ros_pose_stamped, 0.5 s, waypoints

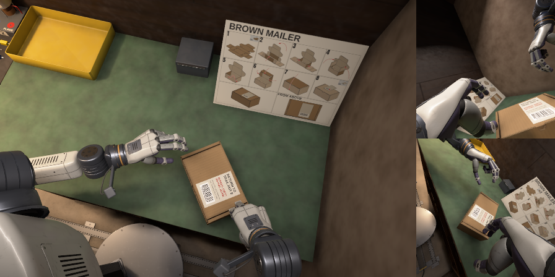R 457 -39 1068, -2 -17 -99, 13 98 -17, 60, tips 15 9 124, 24 84 125, 6 84 125, -10 40 66, -21 39 59. L 386 226 1048, 73 -27 -63, -67 -7 -74, 60, tips 15 -9 124, 24 -84 125, 6 -84 125, -10 -41 66, -21 -39 59. Base. Camera 357 -27 1871, 15 29 -94, 90 -43 1
right_pose: {position: {x: 0.4571, y: -0.0389, z: 1.0677}, orientation: {x: -0.065, y: -0.994, z: 0.086, w: 0.006}}
right_gripper: {position: 0.0601}
right_thumb: {thumb_x: 0.0147, thumb_y: 0.0093, thumb_z: 0.1242}
right_index: {index_x: 0.0239, index_y: 0.0845, index_z: 0.1255}
right_middle: {middle_x: 0.0059, middle_y: 0.0844, middle_z: 0.1249}
right_ring: {ring_x: -0.0096, ring_y: 0.0400, ring_z: 0.0657}
right_little: {little_x: -0.0214, little_y: 0.0389, little_z: 0.0594}
left_pose: {position: {x: 0.3861, y: 0.2262, z: 1.0480}, orientation: {x: -0.619, y: 0.656, z: -0.387, w: 0.190}}
left_gripper: {position: 0.0599}
left_thumb: {thumb_x: 0.0149, thumb_y: -0.0090, thumb_z: 0.1242}
left_index: {index_x: 0.0242, index_y: -0.0839, index_z: 0.1253}
left_middle: {middle_x: 0.0059, middle_y: -0.0840, middle_z: 0.1251}
left_ring: {ring_x: -0.0102, ring_y: -0.0407, ring_z: 0.0660}
left_little: {little_x: -0.0211, little_y: -0.0394, little_z: 0.0594}
base: {forward: 0.0000, left: 0.0000, turn_left: 0.000}

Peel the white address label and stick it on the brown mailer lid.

finished: true
